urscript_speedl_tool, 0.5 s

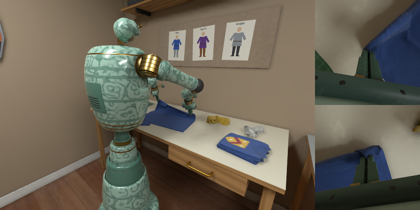R 288 454 1240, 26 92 30, 76 -1 -64, 3. L 3 387 1465, 25 93 28, -11 32 -94, 3. Base. Camera 1320, 0 29 96, 100 1 0

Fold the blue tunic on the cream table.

speedl(in_tool([-0.036, 0.001, 0.002, 0.01, -0.16, -0.04]), a=5) # right
rq_move(253) # right
speedl(in_tool([-0.038, 0.080, 0.015, -0.19, -0.12, -0.04]), a=5) # left
rq_move(253) # left
set_base([0.000, 0.000, 0.000])
